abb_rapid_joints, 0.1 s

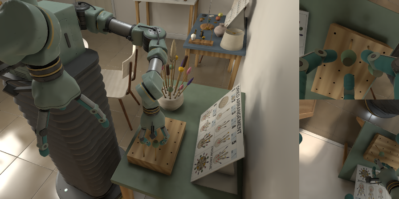R joints 118 53 -93 108 -115 130 100, 431 -283 497, 0 0 -100, 0 100 0, 142, tips 0 -82 147, 71 41 147, -71 41 147. L joints 82 7 -97 79 -128 92 -76, 533 -37 206, 9 -4 -100, -54 -84 -1, 42, tips 0 29 147, 25 -15 147, -25 -14 147. Torso joints 482. Base. Camera 761 -485 862, -36 66 -66, 89 45 -4
T_ROB_R: MoveAbsJ [118.1,53.0,-92.7,107.6,-114.7,130.0,100.0], vmax, fine, tool0;
T_ROB_R: g_MoveTo 142.1;
T_ROB_R: Set_thumb [0.0,-81.8,146.7];
T_ROB_R: Set_index [70.7,40.8,146.7];
T_ROB_R: Set_middle [-70.7,40.8,146.7];
T_ROB_L: MoveAbsJ [81.9,6.7,-97.0,79.4,-128.1,91.7,-75.5], vmax, fine, tool0;
T_ROB_L: g_MoveTo 41.6;
T_ROB_L: Set_thumb [0.0,28.7,146.8];
T_ROB_L: Set_index [25.0,-14.5,146.6];
T_ROB_L: Set_middle [-24.9,-14.5,146.7];
Set_torso [481.9];
Set_base [0.0,0.0,0.0];

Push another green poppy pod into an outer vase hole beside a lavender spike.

T_ROB_L: MoveAbsJ [79.6,6.5,-98.2,78.2,-129.6,89.6,-75.0], vmax, fine, tool0;
T_ROB_L: g_MoveTo 41.2;
T_ROB_L: Set_thumb [0.0,28.5,146.7];
T_ROB_L: Set_index [24.7,-14.4,146.6];
T_ROB_L: Set_middle [-24.9,-14.6,146.7];
